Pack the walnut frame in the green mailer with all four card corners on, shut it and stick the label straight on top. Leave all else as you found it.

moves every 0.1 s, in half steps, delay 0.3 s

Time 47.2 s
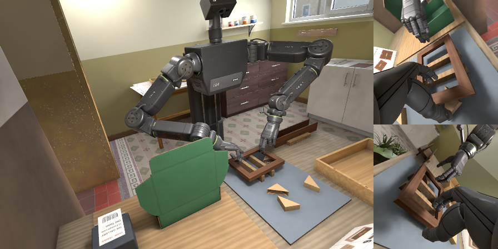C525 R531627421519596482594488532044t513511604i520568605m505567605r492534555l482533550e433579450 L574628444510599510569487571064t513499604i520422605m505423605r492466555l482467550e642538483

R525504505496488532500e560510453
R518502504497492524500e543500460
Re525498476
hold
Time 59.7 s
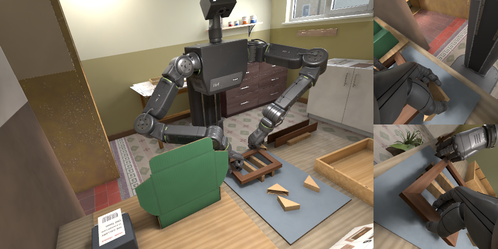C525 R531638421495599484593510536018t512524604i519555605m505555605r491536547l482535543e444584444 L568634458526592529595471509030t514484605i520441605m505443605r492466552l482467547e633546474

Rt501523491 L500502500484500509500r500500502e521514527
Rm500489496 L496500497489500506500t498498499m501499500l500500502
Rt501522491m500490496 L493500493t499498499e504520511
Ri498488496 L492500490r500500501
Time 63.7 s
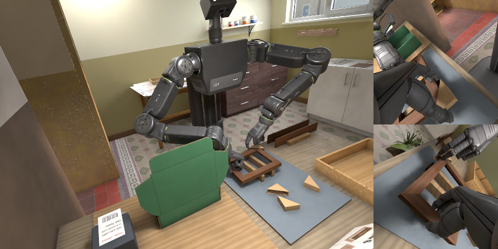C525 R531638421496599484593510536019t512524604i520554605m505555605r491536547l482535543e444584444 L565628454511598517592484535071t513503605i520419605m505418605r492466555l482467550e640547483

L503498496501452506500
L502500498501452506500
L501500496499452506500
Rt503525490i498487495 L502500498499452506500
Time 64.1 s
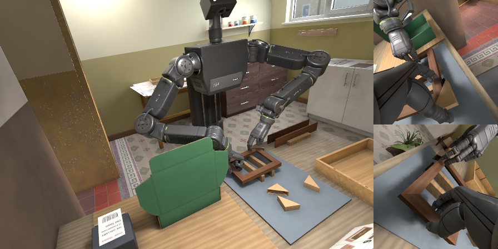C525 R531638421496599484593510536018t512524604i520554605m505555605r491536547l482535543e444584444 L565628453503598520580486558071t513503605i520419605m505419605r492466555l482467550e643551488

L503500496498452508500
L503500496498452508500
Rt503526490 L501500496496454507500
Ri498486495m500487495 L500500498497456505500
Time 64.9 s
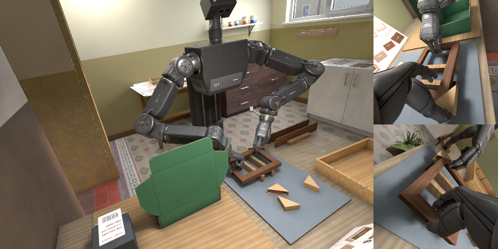C525 R531638421495599484593510536018t512524604i519554605m505555605r491536547l482535543e444584443 L565628451485598516540491591071t513503605i520419605m505419605r492466555l482467550e645564500

Rt504525490i499487495
R500500502 L500500502500498500500
L500500502
hold
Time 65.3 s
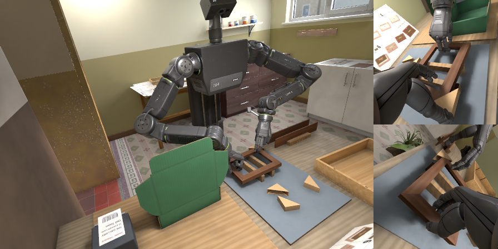C525 R531638421495599484593510536018t512524604i519554605m504555605r491536547l482535543e444584443 L565629451481597512526493596071t513503605i520419605m505419605r492466555l482467550e644568504

hold
L497504505500494500500
L492510509500490500500
L492520511498488500500
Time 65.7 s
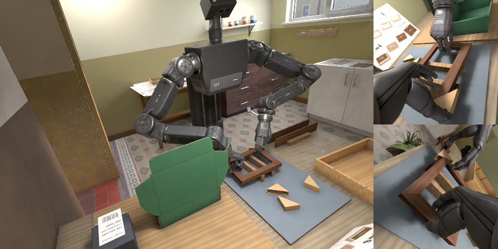C525 R531638421495599484593510536018t513524604i520554605m504555605r491536547l482535543e444584443 L565629451481597512525493597071t513503605i520419605m505419605r492466555l482467550e644569504

L492526509
Rt502526490i498486495 L497532505500494500500e491516502
L497530504
L499522504
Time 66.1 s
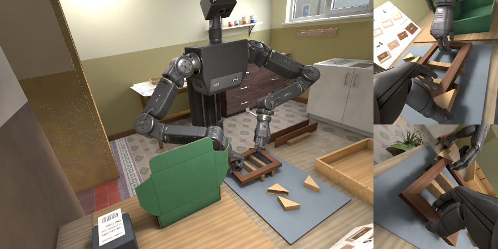C525 R531638421495599484593510536018t513524604i520554605m504555605r491536547l482535543e444584443 L564630452481597511521493598071t513503605i520419605m505419605r492466555l482467550e643571504

hold
hold
hold
hold
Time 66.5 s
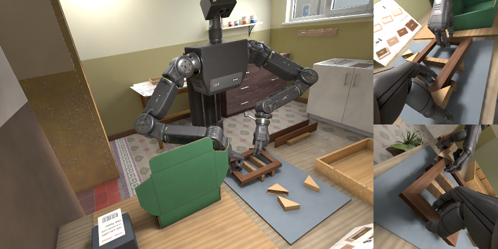C525 R531638421495599484593510536018t512524604i519554605m504555605r491536547l482535543e444584443 L563635452480597511518493598071t513503605i520419605m505419605r492466555l482467550e642573505

L500498500t500495500i500505500m500505500
L498498498498502500500t500489500i500511500m500511500
L499498496t500489500i500512500m500512500
Lt500489500i500498500m500512500
L500500498t500502500m500512500
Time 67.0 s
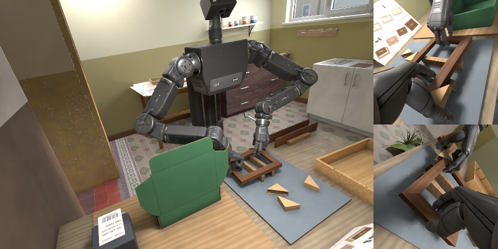C525 R531638421495599484593510536018t512524604i519554605m504555605r491536547l482535543e444584443 L563635452480597511518493598069t513502605i520420605m505420605r492466555l482467550e642573505

L500500498500502500500t500497500i500504500m500500499
L499500496t500489499i500512500m500501499r500500498l501500499
Lt501479497i499515499m500504498l501500498
R500498502 L498500498t500480497i499512499r500500497
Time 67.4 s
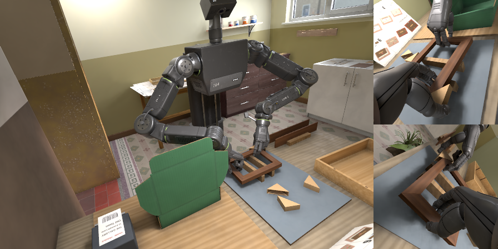C525 R531638421495599484593510536018t512524604i519554605m504555605r491536547l482535543e444584443 L563635452481598510519493598050t513491605i520423606m505435606r492466555l482467550e642573505

L500500498500502500500t499482496i499516498m500509498l500500498
L500500498i500518497m500510498r500500498l500500498
L500498498t499488497i500519497m500510498r500500498
Lt499488497r500500498l500500498
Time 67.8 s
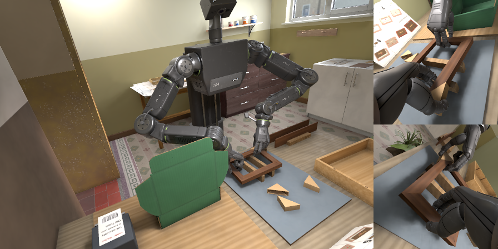C525 R531638421495599484593510536018t512524604i519555605m504555605r491536547l482535543e444584443 L563635451481598511520493598034t515481604i519430605m505438604r492466553l482467548e641573504

Lt498486496m500505499r500500498
Lt498487496i499512498m500503499r500500498l500499498
Lt497490498i499510499m500502500r500500498
Lt497493498i500509499m500501500l500499498
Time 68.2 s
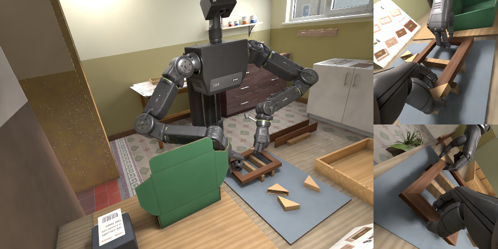C525 R531638421495599484593510536018t512524604i519555605m504555605r491536547l482535543e444584444 L563635450481598511520493598026t515478604i520436605m505444603r492466551l482467546e641573503

Lt496496499i500508499m501500500r499499498
Lt496498499i500507499m500499500l500499499
Rt502524490i499486495 Lt496499500i500506499
L500500502500500500500t497491498i500511498m500502499r500499501l500500501
L500498502500496500500t498481494i499516496m500508497
L498498502500490500500t500473490i498520495m500512495
L498498502500486500500m499510496r500499499
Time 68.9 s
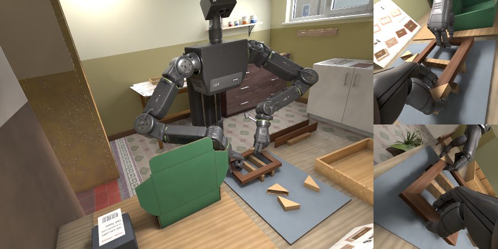C525 R531638421495599484593510536018t512524604i519555605m504555605r491536547l482535543e444584444 L563635450481598511520493598029t514480604i520435605m505443604r491465547l482465543e641573503

Rt502525490m500487495 L496498501500486500500t499473490i498521495m499511496l500500499
L496498501500486498500
Lm500511496
L498498502t501474490i499519495m500510496
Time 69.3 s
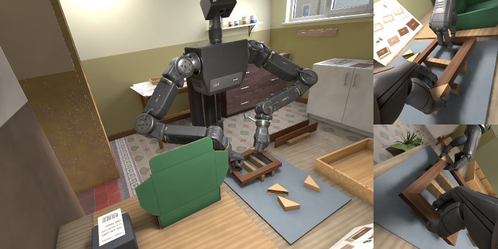C525 R531638421495599484593510536018t512524604i520554605m504555605r491536547l482535543e444584443 L563635450480597510515493599024t514478604i519437605m505445603r492464548l482465544e641574504

Lt501476492i499517496m500509497
Lt500479493i499515496m500507497
Lt500481494i499514497
Lt500483495i499512497m500505497
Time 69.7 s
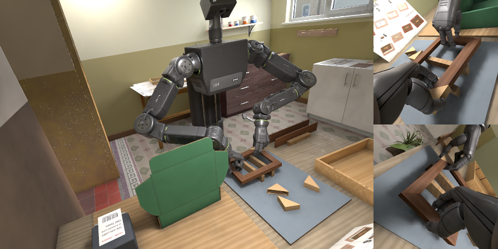C525 R531638421495599484593510536018t512524604i520554605m505555605r491536547l482535543e444584443 L562635450480598509509492599024t512479604i519438605m505445604r492464547l481465543e639576504

Lt500485496m500505498
Lt500486496m500504498
Lt500484495m500505498
Lt500481494i499513497m500506497
Lt500477492i499516496m500508496
Lt501475491i499517496m500509496
Lt501474490m500510496
Lm500509496
Lt500476492
Lt500479493i499517496m500508497
Lt499481494i499515496m500507497
Lt499483495i499513497m500506498
Lt499484495i499512497m500505498
Lt498485496m501504498
Lt498486496
Lt498484496m500505498
L500498502500500500500t499482495i499513497m500506498
Lt499479493i499515496m500507497
hold
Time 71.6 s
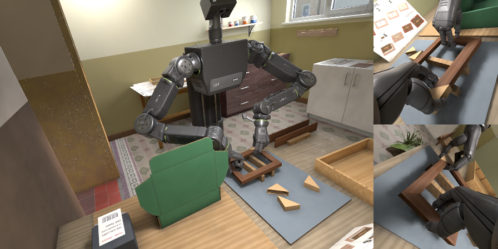C525 R531638421496599484593510536018t512524604i520554605m505555605r491536547l482535543e444584444 L563635449480598509509492599024t513479604i520439605m505446604r492464547l481465543e639576504

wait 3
Lt499481494i499514497
hold
Lt498483495i499513497m500506498
Lt499489497i499508498m500504498
Lt500498500i500502500m500501500
Lt500501500i500499500m500499500
Lt500501500i500498500m500498500
Lt499501500i500498500m500498500
Lt499502500i500498500m500497500
Lt499508500i500493500m500491500r500501502l500501502
Lt499513500i500488500m500485501r500502503l500501503
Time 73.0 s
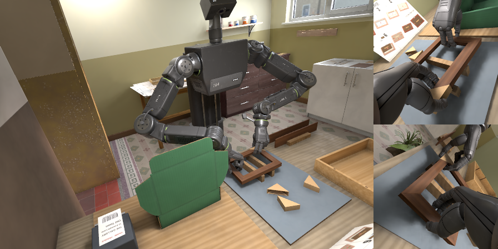C525 R531638421496599484593510536018t512524604i520554605m505555605r491536547l482535543e444584444 L562635450480598509509492599028t514481604i520436605m505444604r492464547l481465543e639576503

Lt499516500i500485500m500482501r500503504l501502503
Li500491500r500501505l501501504
Rt502524491 Li500498500
Lr500499503
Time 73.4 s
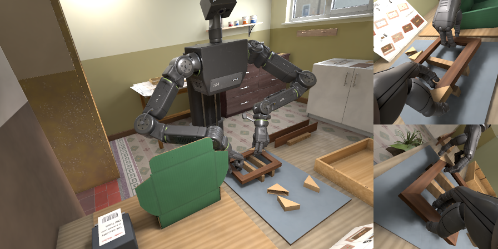C525 R531638421495599484593510536018t512524604i520554605m505555605r491536547l482535543e444584443 L562635449480598509509492599053t513493605i520424606m505429605r492466550l481466545e639576503

L500494502r500500502l500500501
L500480502l500500501
L502464502l500500501
L502450500e513474488
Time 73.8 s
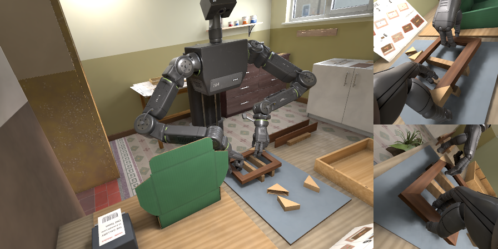C525 R531638421495599484593510536018t512524604i520554605m505555605r491536547l482535543e444584443 L562635449480598509509492599064t512499604i520422606m505423605r492466554l482467548e639576503

L511450486500494498500
L529464457501486496500
R500496502 L549484428502476492500
R500486502 L564498407504470491500
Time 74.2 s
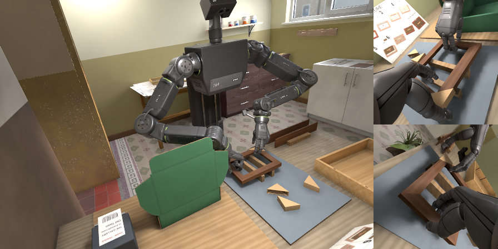C525 R531638421495599484593510536018t512524604i520554605m505555605r491536547l482535543e444584443 L563629449480598509509492599064t512499604i520422606m505423605r492466555l482467549e640574503

R505480505498498502500e502492490 L571504398504466489500e488484459
R519480508498492502500 L574508394504464489500e481484451
R529488510496486501500 L574508392504464489500e478484449
R536496511498482502500 L575508391504464489500e472488445
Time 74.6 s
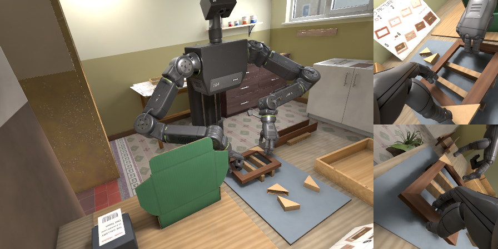C525 R531637421495599484593510536018t512524604i520554605m505555605r491536547l482535543e444584443 L570627438483598509496491599064t512499604i520422606m505423605r492466555l482467549e641571499

R533502511497484505500 L575508391504464489500
R523506507496490509500 L575508391507464487500
R511506506494496509500 L572508394506464489500
R505504503t503523491m500488495 L567508401506466489500
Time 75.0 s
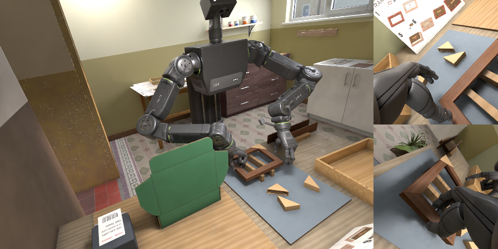C525 R535635422495598481590512543018t512524604i520554605m505555605r491536547l482535543e447585441 L583628420487599509475488596064t512499604i520422606m505423605r492466555l482467549e638568491

L558506416504472491500
L545504436504478493500e460490455
L531502457501484494500
L519502477
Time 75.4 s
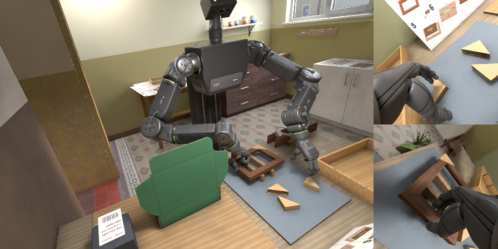C525 R537637422492597478588518545018t512524604i520554605m505555605r491536547l482535543e451587440 L594630403491599511457486589064t512499604i520422606m505423605r492466555l482467549e631567482

L508500491
hold
hold
hold
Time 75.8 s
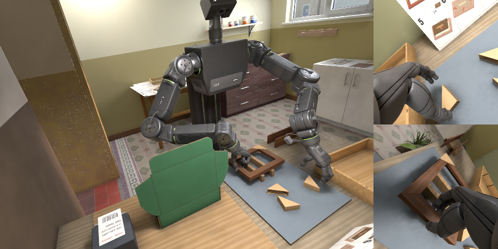C525 R537637422492597478588518545018t512524604i520554605m505555605r491536547l482535543e451587440 L599631395493599512449486585064t512499604i520422606m505423605r492466555l482467549e625566476

L501512504
L501528504
Rt503524491 L501544504
L502552502
L502550502
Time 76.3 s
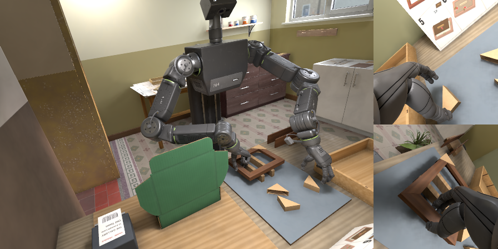C525 R537637422492597478588517545018t512524604i520554605m505555605r491536547l482535543e451587440 L599631395493599512448486585064t512499604i520422606m505423605r492466555l482467549e625566476

L502546502
L499538504
L499530504
L500518502
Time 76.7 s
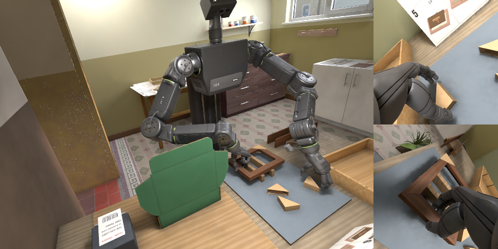C525 R537637422492597478588518545018t513524604i520554605m505555605r491536547l482535543e451587440 L600640395493599512449486585064t512499604i520422606m505423605r492466555l482467549e622570476

hold
hold
Lm500499500
R500498502
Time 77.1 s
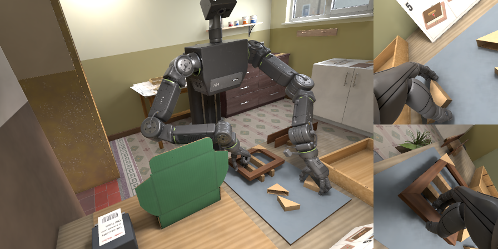C525 R537637422492597478588518545018t513524604i520554605m505555605r491536547l482535543e451587440 L599644395493599512449486585064t512499604i520422606m505423605r492466555l482467549e620572476

Li500500499
Lt500494500i500504499m500506500
Lt500489500i500509500m500511500
Lt500488500i500513500m500512500
Lt500489500i500513500m500512500
Lt500491500i500505500m500505500
Lt500502500i500505500m500499500
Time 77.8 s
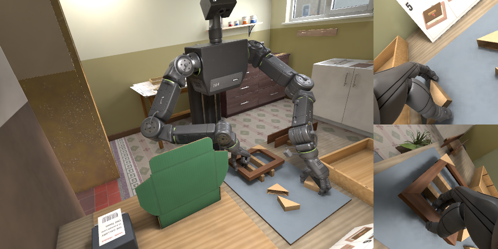C525 R537637422492597478588517545018t513524604i520554605m505555605r491536547l482535543e451587440 L600645395493599512449486585054t512494605i520427605m505428605r492466555l482467549e620572476

Lt501498500i499501500m500502499
Lt501497500i499502500m500503499r500500498l501500499
Lt501495499i499502499m500504499l501500498
Lr500500497
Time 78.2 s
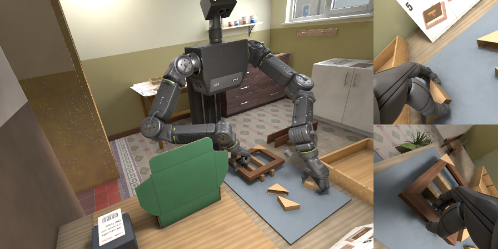C525 R537637422492597478588518545018t513524604i520554605m505555605r491536547l482535543e451587440 L600644395493599512449486585041t512489605i521436605m505435606r492466555l482467549e620572476

Lt500495500i500503500m500503500l500500498
Lt500496500m500502500r500499498l500499499
Lm500502500l500499499
Lt500495500i500503500m500503500
